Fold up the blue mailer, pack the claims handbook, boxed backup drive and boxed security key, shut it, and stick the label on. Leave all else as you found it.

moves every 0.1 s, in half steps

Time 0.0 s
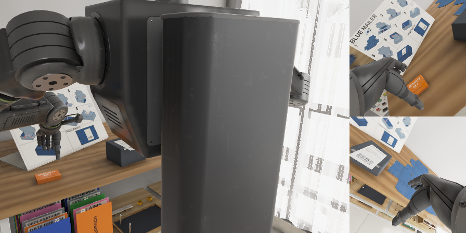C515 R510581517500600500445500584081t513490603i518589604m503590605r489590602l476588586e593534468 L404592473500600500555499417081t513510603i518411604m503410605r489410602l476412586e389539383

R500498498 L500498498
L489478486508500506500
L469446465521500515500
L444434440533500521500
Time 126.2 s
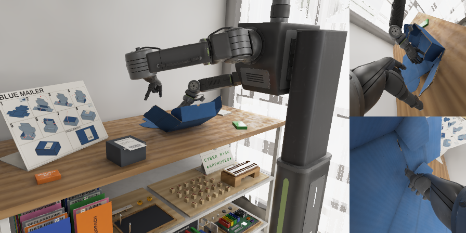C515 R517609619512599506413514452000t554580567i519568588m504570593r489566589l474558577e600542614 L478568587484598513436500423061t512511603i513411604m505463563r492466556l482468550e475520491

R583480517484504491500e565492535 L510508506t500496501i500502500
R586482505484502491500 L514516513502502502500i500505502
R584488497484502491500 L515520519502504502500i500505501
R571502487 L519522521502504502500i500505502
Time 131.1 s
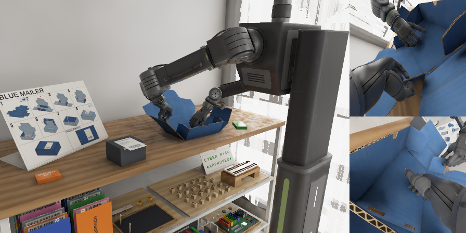C515 R539617616506599512413511452000t554580567i519568588m504570593r489566589l474558577e625546619 L491602603482597519428500431002t515472591i515452592m505464563r492466555l482467550e485537510

Li501505500
L504500500498500500500t500496500i501504499
L516500497496500496500t501498498i501503498m500500499
L528502491494500494500t502491494i502509493m500500498r500500498l500500498e496492500
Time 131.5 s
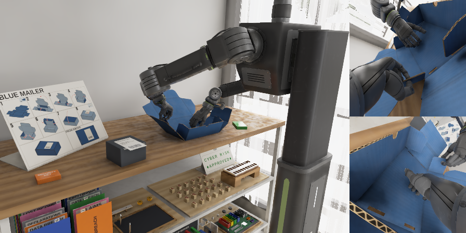C515 R539617616506599512413511452000t554580567i519568588m504570593r489566589l474558577e625546619 L492601603483597518428500431000t514470591i516456592m505464562r492466555l482467550e485537510

L537506481492500492500t503485490i503514489m500500497
Rm499513505 L535510473490500490500t503483489i503514489m500500497r500500497l501500498
L527512471490500490500t502482490i503515490m500500497l501499498
L519512475490500492500r500500498
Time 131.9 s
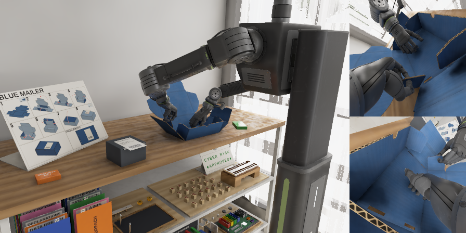C515 R539617616506599512413511452000t554580567i519568588m504570593r489566589l474558577e625546619 L498602599488598514428500431000t515469590i516457591m505463558r492466553l483467547e484537509

L511508482t502482489m500500498r500500498l500500498
Li504516488m500500497r500500498l500500498
hold
Lm500500498r500500498l500500498
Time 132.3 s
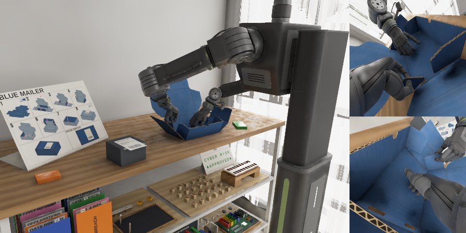C515 R539617616506599512413511452000t554580567i519568588m504570593r489566589l474558577e625546619 L500603597490599511427500431000t514468590i516457591m505463555r492466550l482466545e484537508

Lt503483488i504516488m500500498r500500498
L500502498
L506510488496498496500
L513518480494498494500m500499499r500499499l500499499
Rm500513505 L517524475490498492500
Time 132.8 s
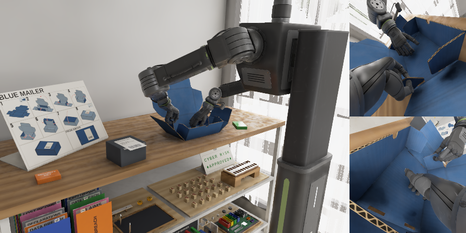C515 R539617616506599512413511452000t554580567i519568588m504570593r489566589l474558577e625546619 L501604595491599509428500431000t514468591i516457591m505463553r492466548l482466544e484537507

L515526477490498492500
L511526482
R502516498 L506524488496500496500t504483488r499499499l500499500
R500510498 L502522492496500496500
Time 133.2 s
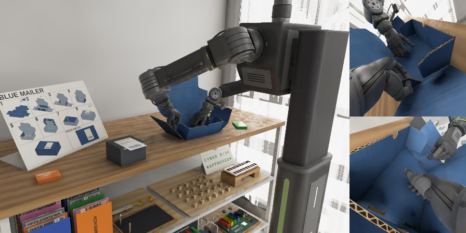C515 R540617616506599512413511452000t554580567i519568588m504571593r489566589l474558577e625546619 L503607592494600506428500430000t512469591i516458592m506461551r492465547l482465543e484539506

R500498498502500494500 L500522496
R502474496506502496500m500512505 L496522498
R508446496508502498500e519470521 L496520498
R518420497514504501500m500507502e537458527
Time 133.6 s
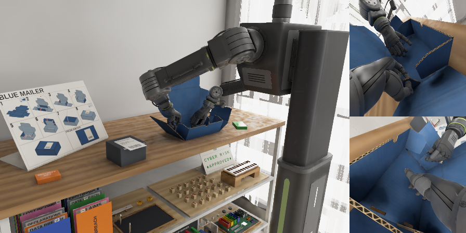C515 R540613615507599515413513453000t554580567i519568588m504582598r489566589l474558577e627544620 L504608592495600506428500431000t512469591i516458592m506462550r491464545l481465543e485539506

R534406497516504505500m500494499
R554408498518506505500m500490497
R570416503520506507500
R586432505520506507500m500494497
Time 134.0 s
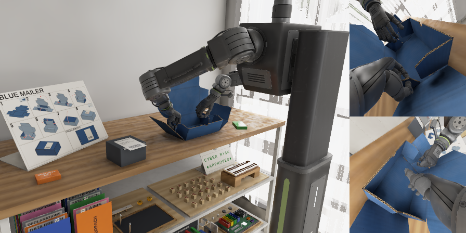C515 R548597615504597525411515457000t554580567i519568588m504574595r489566589l474558577e638536624 L504608592495600506428500431000t512469591i516458591m506462550r491464545l481465543e485539506

R596450510520506507500m500497498
R600476510518506507500
R594498512516506505500m500499499
R564510506512504502500
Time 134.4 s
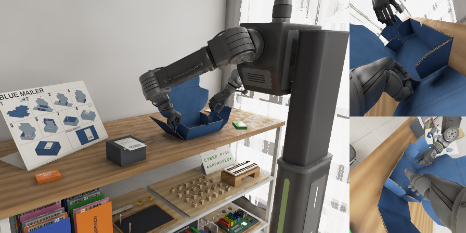C515 R565591617500593536409515462000t554580567i519568588m504571593r489566589l474558577e657531623 L504608592495600506428500431000t512469591i516458591m506462550r491464545l481465543e485539506

R532508503
hold
hold
hold
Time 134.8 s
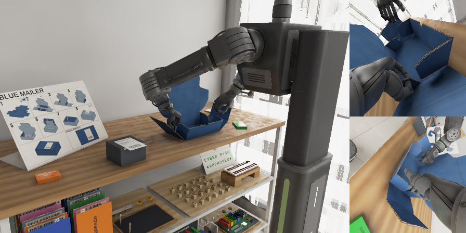C515 R569592617500592539408516463000t554580567i519568588m504571593r489566589l474558577e661530621 L504608592494600506428500431000t512469591i516458591m506462550r491464545l481465543e485539506

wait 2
R494502502
R492504502
R492504502
hold
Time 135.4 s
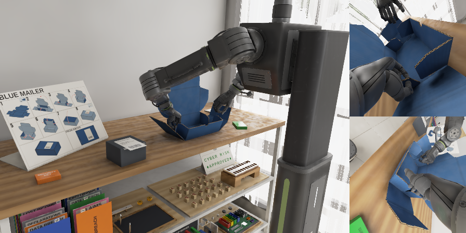C515 R569592618500592539408516463000t554580567i519568588m504571593r489566589l474558577e660530622 L504608592494600506428500431000t512469591i516458591m506462550r491464545l481465543e485539506

hold
hold
R488514508498496498500
R477528515498494496500
R475534515498494496500
